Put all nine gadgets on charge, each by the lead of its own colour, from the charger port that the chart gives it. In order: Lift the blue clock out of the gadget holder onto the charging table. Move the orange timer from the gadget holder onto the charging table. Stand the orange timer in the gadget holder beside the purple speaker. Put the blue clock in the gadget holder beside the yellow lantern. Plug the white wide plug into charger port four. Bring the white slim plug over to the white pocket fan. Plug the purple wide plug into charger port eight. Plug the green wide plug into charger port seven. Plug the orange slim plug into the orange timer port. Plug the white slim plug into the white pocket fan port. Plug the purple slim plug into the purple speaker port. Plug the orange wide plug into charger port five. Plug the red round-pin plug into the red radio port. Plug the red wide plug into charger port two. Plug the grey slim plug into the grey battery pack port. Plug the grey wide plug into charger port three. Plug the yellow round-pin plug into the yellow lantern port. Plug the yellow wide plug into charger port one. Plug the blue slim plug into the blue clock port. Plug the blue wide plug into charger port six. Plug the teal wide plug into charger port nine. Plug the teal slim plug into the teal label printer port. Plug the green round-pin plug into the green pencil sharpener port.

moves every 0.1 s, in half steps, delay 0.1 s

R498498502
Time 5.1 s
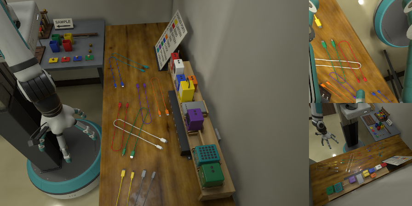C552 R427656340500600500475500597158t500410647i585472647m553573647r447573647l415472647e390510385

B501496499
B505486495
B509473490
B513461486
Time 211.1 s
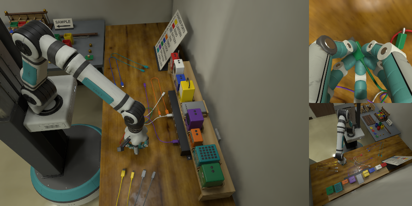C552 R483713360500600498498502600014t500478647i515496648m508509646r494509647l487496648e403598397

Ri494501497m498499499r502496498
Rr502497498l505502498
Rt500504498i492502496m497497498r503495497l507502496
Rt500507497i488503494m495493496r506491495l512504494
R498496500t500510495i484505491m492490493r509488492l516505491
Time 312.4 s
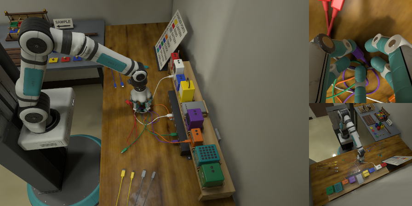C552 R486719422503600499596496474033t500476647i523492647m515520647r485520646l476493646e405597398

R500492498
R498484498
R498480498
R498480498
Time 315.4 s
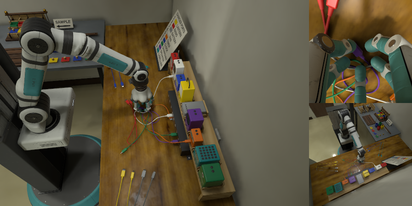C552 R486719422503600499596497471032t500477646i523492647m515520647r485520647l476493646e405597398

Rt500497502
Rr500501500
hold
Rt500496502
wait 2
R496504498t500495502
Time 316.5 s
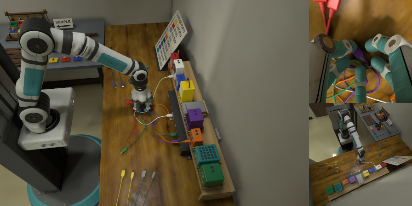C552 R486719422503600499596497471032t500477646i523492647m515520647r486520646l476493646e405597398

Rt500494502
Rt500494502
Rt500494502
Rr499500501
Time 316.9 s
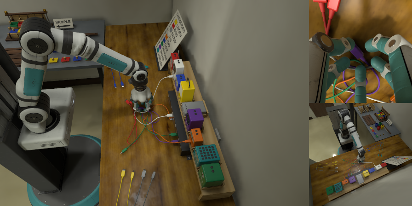C552 R486720422503600499595496471036t500471648i523492647m515520647r486520646l476493646e405597398

Rt500500501
R496500498t500501500l500499500
Rt500502500
R496500498t500502499
Rt500502499r499501500
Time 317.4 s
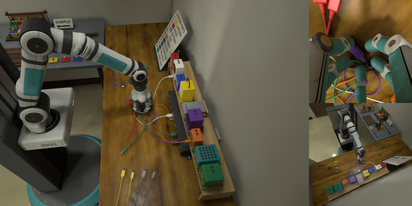C552 R486720422503600499595496471035t500473648i523492647m515520647r486520647l477493646e405597398

Rt500502499l500499501
R498500498t500502499
Rt500502499
Rt500502499
R498496498r499500500
R498490498t500502500
R500482498
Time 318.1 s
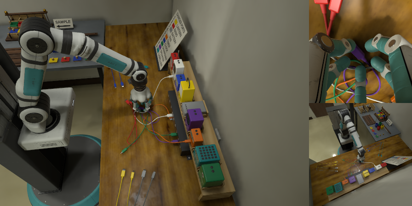C552 R485719422503600499595496471033t500475646i523492647m515520647r485520647l477492647e404597398

R500480498t500500501
R500482498t500499500r500501500
Rr501500500
hold
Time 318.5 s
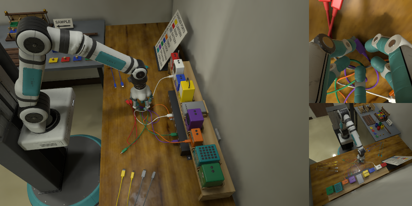C552 R486716422503600499595496471034t500475647i523492647m515520647r485520647l477492647e403596397

hold
hold
Rl500500499
hold
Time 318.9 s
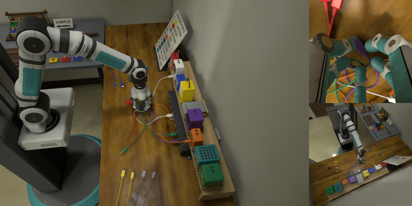C552 R486716422503600499595496471034t500475647i523492647m515520647r486520647l477492647e403596397

hold
R502500498500504500500
R508502500500508500500
R506506500500506500500
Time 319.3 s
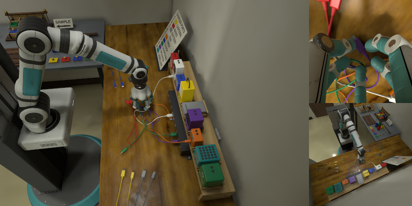C552 R487716422503600499595496468033t500475647i523492647m515520647r486520647l477492646e404596398

R502508498
R498508498
R498506498
R498506498
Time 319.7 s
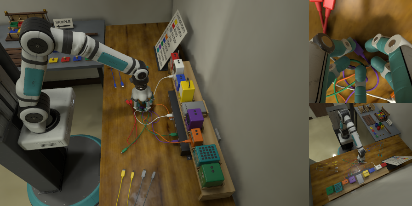C552 R487718422503600498594496467033t500475647i523492647m515520647r486520646l477492646e405597398

R500506498
R500504498
hold
R498502498
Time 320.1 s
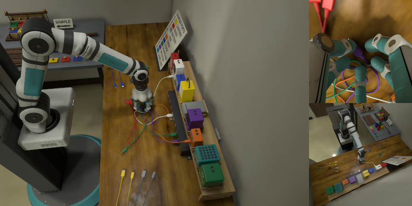C552 R487719422503600499594497467033t500476646i523492647m515520647r486520646l477492646e406597398

hold
hold
Rt500499501
hold
hold
R498502498
R496502498t500498501
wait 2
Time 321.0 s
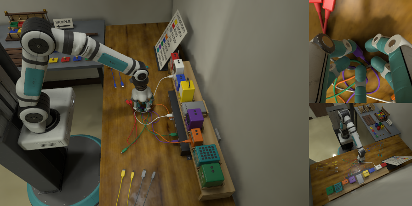C552 R487719422503600499594497467032t500477646i523492647m515520647r486520646l477492646e406597398

R496504500t500497502r499500500
hold
Rt500496502
R496504498t500495502
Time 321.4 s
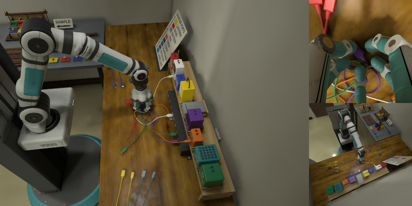C552 R486719422503600499594497467032t500477646i523492647m515520647r486520646l477492646e406597398

hold
Rt500494503
Rr499501501
Rt500493503
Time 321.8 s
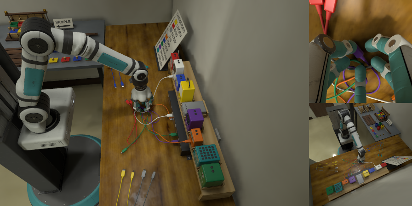C552 R486719422503600499594497467032t500477646i523492647m515520647r485520646l477492646e405597398

hold
Rt500493502
Rt500492502
hold
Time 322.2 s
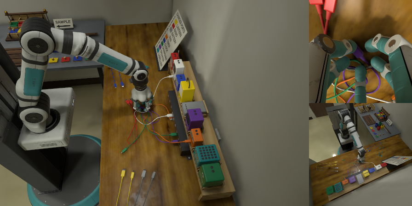C552 R486719422503600499594497467035t500473647i523492647m514520647r485520647l477492646e405597398

R496502500
Rt500499501r500501500
Rt500501500
Rt500502500
Rt500503499r500500499
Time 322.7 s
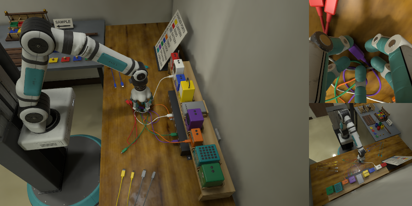C552 R486720423503600498594496467037t500470648i523492647m514520647r485521647l477492646e405597398

R498492498t500501499i502499500m501502500r499501500l498500501
R498456498t500498499i506498500m503504500r496505500l494499501
R500422498t500494499i509497500m505507500r494508500l491497500
R500440498r495506500
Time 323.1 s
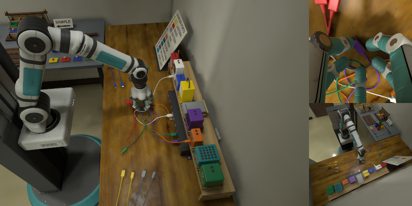C552 R486709423504600499594496467047t500468647i529490647m518525647r481526646l471491647e401595397

R500478498m503504500
Rr499501500
hold
hold
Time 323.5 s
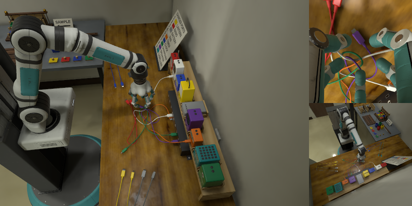C552 R486709423503600498594496467052t500466647i532489647m520527647r480528646l468489646e400595397

hold
hold
hold
R500516498498502500500t500503500i497501500m498498500r501499500l502501500
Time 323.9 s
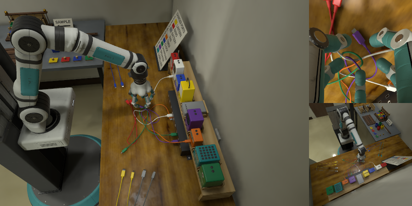C552 R486709423503600498594496467052t500466647i532489647m520527647r480528646l468489646e400595397

R504532498496502502500t500505500i495502500m497496500r503497500l504502500
R504536498t500505500i495502500m497496500
R500528498t500505500i495502500m497495500r503496500l504501500
R498518498t500505500i495502500m497496500r502496500l504501500
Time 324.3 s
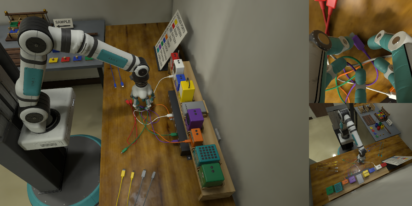C552 R487716423502600496594497466042t500472647i527491647m517523647r483525646l472491646e405597398

R498512498r502496500l504501500
R498510498t500501499i498501499m499498499r501499499l501500499
R498508498t500506497i492502496m495493496r505494497l507502497
R498508498t500501500i499500500m499499500r501498500l502501500
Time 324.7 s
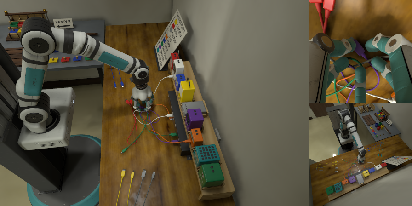C552 R487718423502600497594497466033t500476646i523493646m514519646r485521645l476492645e406597399

R498508498t500499501m500501501
Ri503499502r499501502l499500502
Rm502502501
Rm502502501
Rt500497501
Rt500497502m503503501r499502501
R496502500
R494504500t500497502m503503502
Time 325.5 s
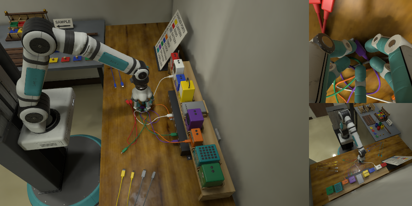C552 R487719423502600497594497466031t500477646i523492647m514519646r486520646l477492647e406598399

Rt500496502
hold
Rt500496501r498501501
hold
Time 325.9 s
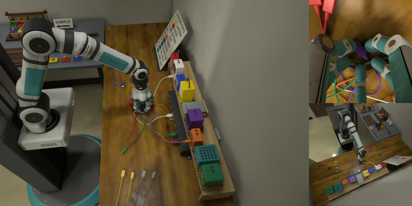C552 R486719423502600497594497466034t500475647i523492647m514521647r486520647l477492647e406597399

hold
Rm502501501
R496502500r499500500
Rt500501500m503500500
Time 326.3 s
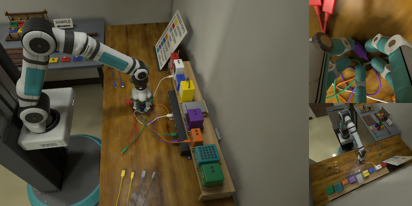C552 R486720423503600496594496466036t500473647i523492647m514521647r485521647l477492647e406597399

Rr499500500
R498502498500500500500t500501500
Rt500502500
Rt500502499
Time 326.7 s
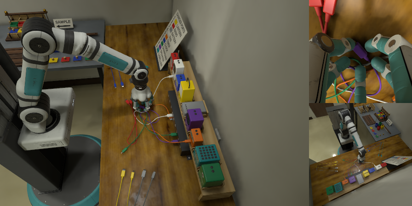C552 R486720423503600496594496466035t500474647i523492647m515521646r485520647l477493647e406597399

R498500498m502499501
R498492498t500502499
R498484498
R500480498
